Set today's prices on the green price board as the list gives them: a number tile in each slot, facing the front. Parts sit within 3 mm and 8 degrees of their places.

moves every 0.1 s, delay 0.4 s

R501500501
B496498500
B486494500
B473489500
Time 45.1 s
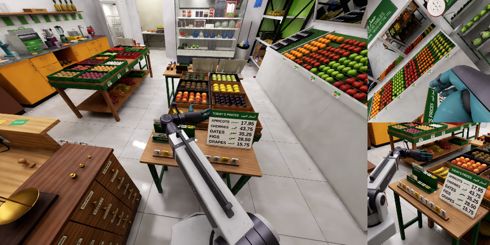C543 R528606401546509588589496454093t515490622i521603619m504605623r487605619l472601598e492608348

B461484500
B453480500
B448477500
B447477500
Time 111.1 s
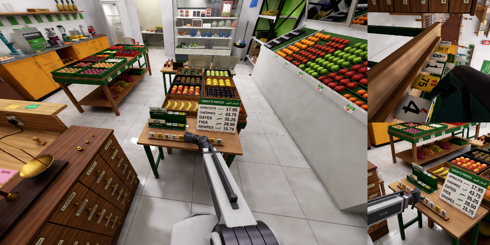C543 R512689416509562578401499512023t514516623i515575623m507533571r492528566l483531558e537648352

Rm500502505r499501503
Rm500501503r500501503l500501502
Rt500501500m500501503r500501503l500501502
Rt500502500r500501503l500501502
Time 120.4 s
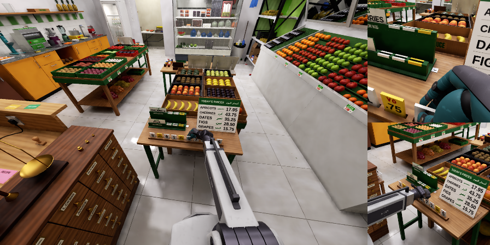C543 R513690417446584507512500599006t515537622i523559622m506558623r491531578l482532570e540645362

Rt501509497m499495498r500499496l501499496
Ri500498500m499494498r500499496l502499496
Ri500498499m499493497r500499496l502499496
Rr500499496l501500496
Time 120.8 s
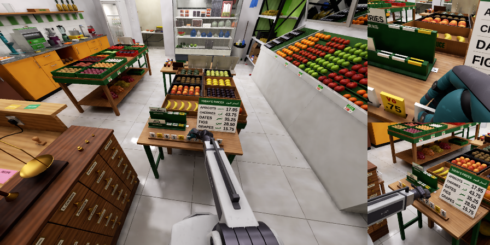C543 R513690417446584507512500599005t515539622i523562622m507556623r491531578l482532570e540645362

Ri500499500r500499496l501499496
Rt500508497r500499496l501499496
Rm500493497r500499496l501500497
hold
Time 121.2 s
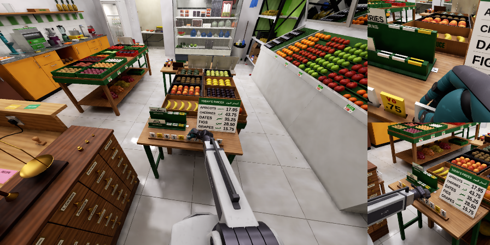C543 R513690417446584507512500599002t516541622i523560622m506556624r492530574l483531565e540645362

Rt501506498m500494498r500500497
Rt500502499m500498499r500500501l500500501
Rt500499500m499500500
Ri500501500m499501500
Rt500499500i500502501
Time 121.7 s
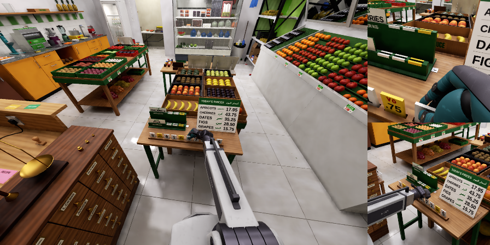C543 R513690417446584507512500599002t515541622i523559622m506556623r492529570l484530560e540645362

Rt500499500m500501500
Rt500497499i500504500m500503499
Rt500494500i500506500m500507499r500501502l500500502
Rt500494500i500504500m500506499r500501503l500500505
Rl499501507
Ri500499500m500501500r499501503l499501506
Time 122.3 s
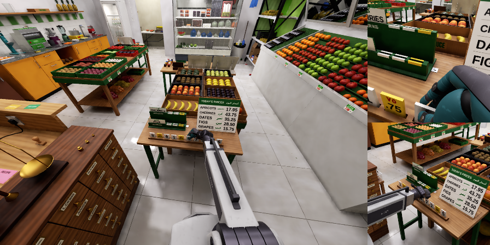C543 R513690417446584507512500599006t515539622i523561623m506558624r492529570l484530560e540645362

Rt500499500i500498500r499501503
Rt500502500i500499500m500499500r499502504l500502504
Rt500505500i500496499m500495500r500501502
Ri500495499l500501503
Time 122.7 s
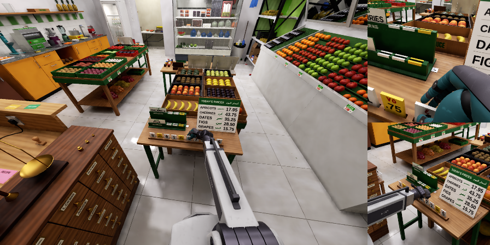C543 R513690417446584507512500599017t515533622i523565623m506564623r492530573l483530565e540645362

Rt500504500i500496499m500495500
Rt500504500m500495500l500500501
Rm500495500
Rt500504500i500501501m500495500
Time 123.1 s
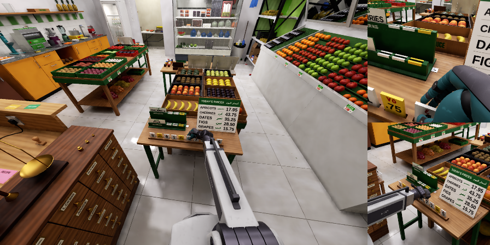C543 R513690417446584507512500599016t515533622i523564623m506564623r491531578l482532569e540645362

Rt500499500m501500500
hold
Ri500498499
Ri500496499
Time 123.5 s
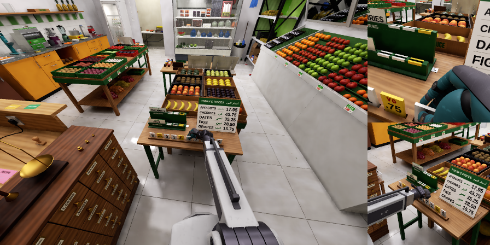C543 R513690417446584507512500599004t515539622i523559622m506557623r491531578l482532570e540645362

Ri500498500
Ri500501501
hold
Ri500498500
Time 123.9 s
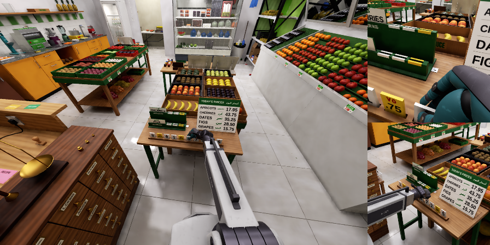C543 R513690417446584507512500599006t515538622i523560622m507557623r491531578l482532570e540645362

Ri500496499
hold
Ri500496499
hold
Rt500505498i499500500m499497499
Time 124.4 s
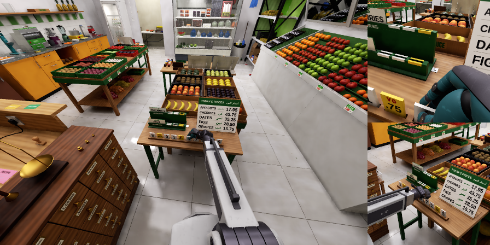C543 R513690417446584507512500599005t515538622i523559622m507557623r491531578l482532570e540645362

Rt501510497i499499500m499495498r500499496l501500497
Rl502499496
Rt501508497i500497499r500499496
Ri500496499m500496498r500499496l501499496
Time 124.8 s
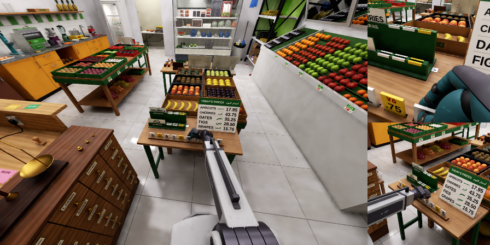C543 R513690417446584507512500599004t515537622i524555621m507557623r491531578l482532570e540645362

Rr500499496l501499496
Rr500499496
Rr500499496l501500496
R501499501
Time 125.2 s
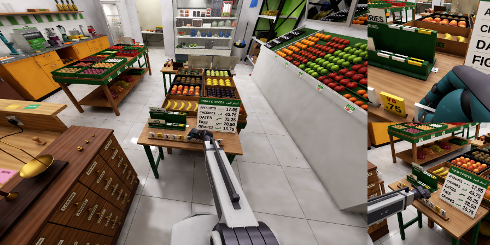C543 R513690417446584507512500599001t515539622i523556621m506556623r492531575l483531567e540645362

R501492502r500499496
R501482503r500499496l500500498
R500469505
R498458509
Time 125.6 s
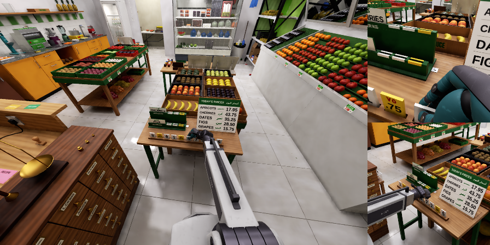C543 R513690417446584507512500599001t515539622i524555621m506555623r492529571l483530562e540645362

R493454515r500500497
R487457521
R479464529
R473473534
